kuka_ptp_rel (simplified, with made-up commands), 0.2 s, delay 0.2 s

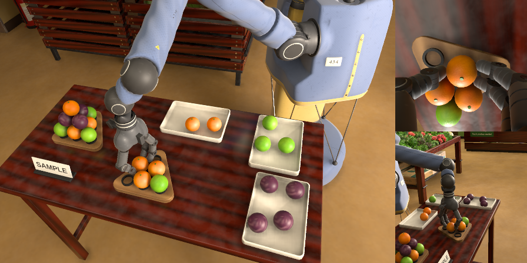R joints -9 132 -18 82 -66 44 -49, 552 -891 66, 1 0 -100, -73 68 -1, 46, tips 0 -35 176, 15 33 178, -15 33 178. Torso joints 337. Base. Camera 1162 -739 833, -68 5 -73, 13 99 -6

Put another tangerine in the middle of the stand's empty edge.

PTP_REL {A1 0.07, A2 0.09, A3 -0.01, A4 0.02, A5 -0.06, A6 0.07, A7 -0.02}
GRIP(50.4)
SET_thumb({thumb_x 0.0, thumb_y -3.7, thumb_z 0.3})
SET_index({index_x 0.0, index_y 3.4, index_z 0.2})
SET_middle({middle_x 0.0, middle_y 3.4, middle_z 0.1})
